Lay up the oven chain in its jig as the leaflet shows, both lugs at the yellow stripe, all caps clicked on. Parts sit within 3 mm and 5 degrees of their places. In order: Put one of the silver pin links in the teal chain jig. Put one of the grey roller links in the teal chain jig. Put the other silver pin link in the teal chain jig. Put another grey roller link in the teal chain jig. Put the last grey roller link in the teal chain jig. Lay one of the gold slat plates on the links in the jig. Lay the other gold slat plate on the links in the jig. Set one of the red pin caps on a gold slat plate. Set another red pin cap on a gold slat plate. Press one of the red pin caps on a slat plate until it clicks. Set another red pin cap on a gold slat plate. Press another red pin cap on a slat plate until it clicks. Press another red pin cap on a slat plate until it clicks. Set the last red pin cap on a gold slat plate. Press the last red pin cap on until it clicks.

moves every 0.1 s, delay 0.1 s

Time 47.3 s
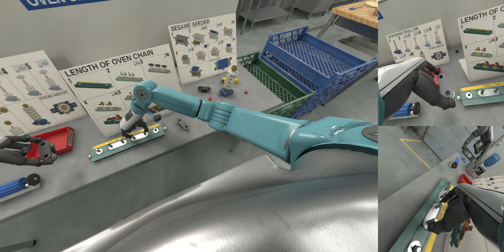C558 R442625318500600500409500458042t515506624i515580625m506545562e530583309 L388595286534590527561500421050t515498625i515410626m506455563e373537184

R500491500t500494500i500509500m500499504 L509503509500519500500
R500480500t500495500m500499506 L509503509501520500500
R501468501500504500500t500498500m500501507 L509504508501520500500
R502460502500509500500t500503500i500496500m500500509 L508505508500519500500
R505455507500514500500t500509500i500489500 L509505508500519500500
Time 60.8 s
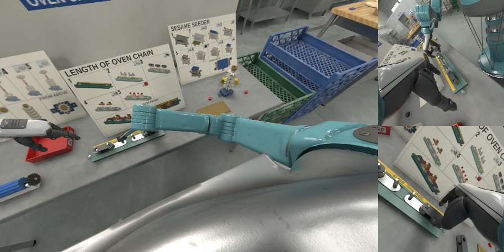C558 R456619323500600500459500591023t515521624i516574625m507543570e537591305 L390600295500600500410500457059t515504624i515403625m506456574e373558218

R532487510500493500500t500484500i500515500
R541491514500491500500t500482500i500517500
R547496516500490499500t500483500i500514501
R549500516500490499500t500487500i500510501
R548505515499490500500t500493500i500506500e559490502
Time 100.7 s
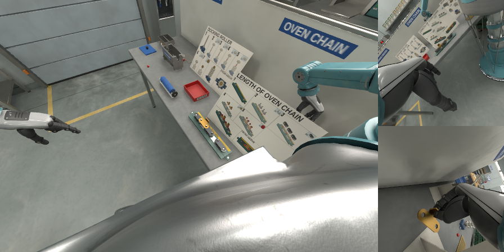C558 R631620339488597479587500451000t515538624i524551625m506553625e619540297 L387600302500600500410500457059t515504624i515403625m506456574e378568228

R474456528499486500500
R472457527499486500500
R469458525500485500500
R466459523500485500500
R464463519500485500500e488484515 Le500500500
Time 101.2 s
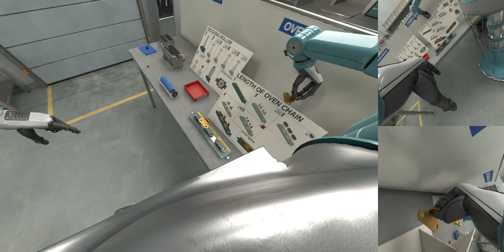C558 R618599352494597477596500473000t515538624i524551625m506553625e616537302 L387600302500600500410500457059t515504624i515403625m506456574e378568228

R463467516500486500500e486476515 Le500500501
R459470511500486500500e485474514
R452475507499484500500e483475514
R447484501500483501500e483481514
R444493496500484501500e482486514
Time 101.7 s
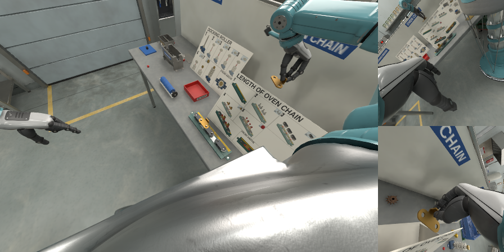C558 R597583360501597476600499501000t515538624i524551625m506553625e609527310 L387600302500600500410500457059t515504624i515403625m506456574e378568228

R445505490500486500500
R448515484499487500500
R452525481499488501500
R456531479500490501500
R461537478500492501500e477505516
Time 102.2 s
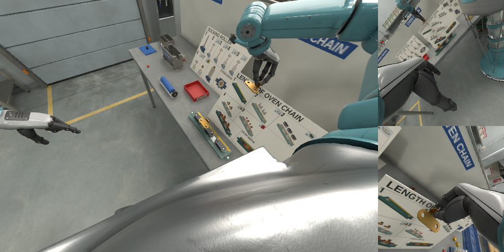C558 R570586354508597477596499527000t515538624i524551625m506553625e599523317 L387600302500600500410500457059t515504624i515403625m506456574e379568228

R465540478500492501500
R468543478499493501500
R471545478499494501500
R475547479500494501500
R478548479500494501500
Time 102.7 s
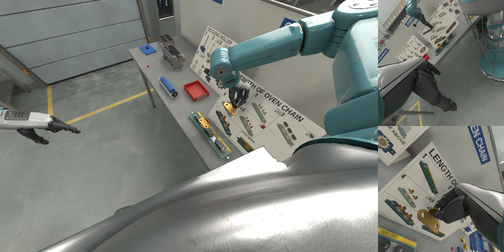C558 R551608342510597478592499540000t515538624i524551625m506553625e585529326 L387600302500600500410500457059t515504624i515403625m506456574e378568228

R481549480500494501500e470524510
R483549481500494500500e471528507
R487543484500495500500e479531503
R491535487500496501500e489531499
R496525492500497501500
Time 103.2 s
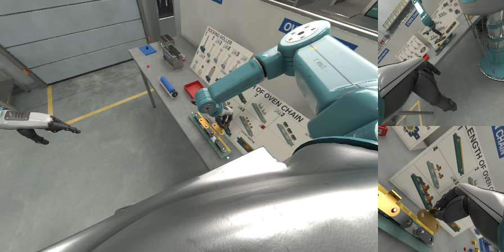C558 R542633332513597479587499549000t515538624i524551625m506553625e571544331 L387600302500600500410500457059t515504624i515403625m506456574e379568228

R498516495
R499508498
hold
hold
R501502500501502500500
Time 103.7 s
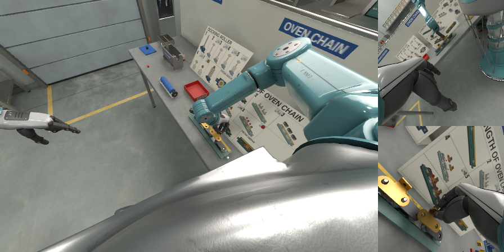C558 R540641330513597479586500552000t515538624i524551625m506553625e569550330 L387600302500600500410500457059t515504624i515403625m506456574e379568228

R501504499501504499500
R501505499501504499500
R500505499501503499500
R500505500
R500504500
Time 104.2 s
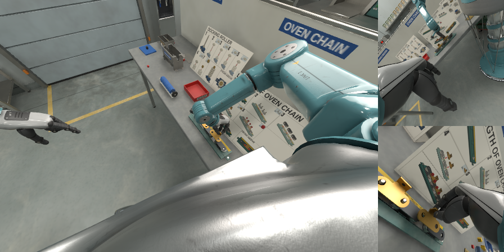C558 R541643329513597480588498547000t515538624i524551625m506553625e568552330 L387600302500600500410500457059t515504624i515403625m506456574e378568228

R500505500
R500506500
R500507499
R499507499e501508498
R499506499e503509497
